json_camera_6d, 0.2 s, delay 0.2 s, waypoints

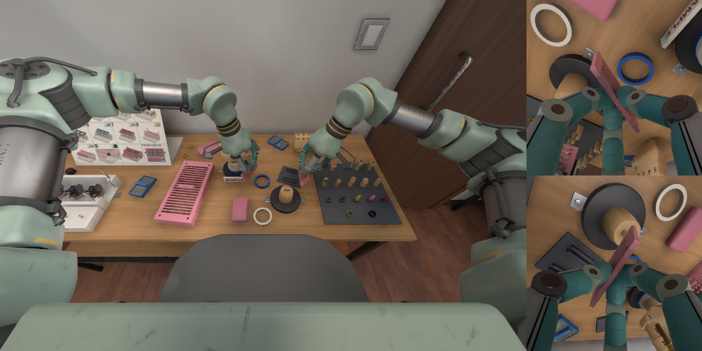R 135 -20 560, -34 62 71, -94 -23 -25, 1, tips 0 -11 147, 6 5 146, -6 5 146. L -50 -29 584, 25 62 74, -83 -26 50, 1, tips 0 11 147, 6 -5 146, -6 -5 145. Base. Head 0 52. Camera 591, 0 -61 -79
{"right": {"position": [0.135, -0.020, 0.560], "rotation": [-0.003, 0.751, -0.660, -0.940, -0.227, -0.253], "gripper": 0.001, "thumb": [0.000, -0.011, 0.147], "index": [0.006, 0.005, 0.146], "middle": [-0.006, 0.005, 0.146]}, "left": {"position": [-0.050, -0.029, 0.584], "rotation": [-0.501, 0.738, -0.452, -0.828, -0.256, 0.499], "gripper": 0.001, "thumb": [0.000, 0.011, 0.147], "index": [0.006, -0.005, 0.146], "middle": [-0.006, -0.005, 0.145]}, "base": [0.000, 0.000, 0.000], "head": [-0.001, 0.905]}

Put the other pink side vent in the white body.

{"right": {"position": [0.135, -0.020, 0.560], "rotation": [0.003, 0.755, -0.655, -0.940, -0.221, -0.259], "gripper": 0.000, "thumb": [0.000, 0.003, 0.139], "index": [-0.009, -0.005, 0.135], "middle": [0.008, -0.004, 0.136]}, "left": {"position": [-0.127, -0.020, 0.561], "rotation": [-0.032, 0.759, -0.650, -0.940, 0.197, 0.277], "gripper": 0.000, "thumb": [0.000, -0.003, 0.140], "index": [-0.008, 0.007, 0.135], "middle": [0.007, 0.004, 0.137]}, "base": [0.000, 0.000, 0.000], "head": [-0.001, 0.905]}
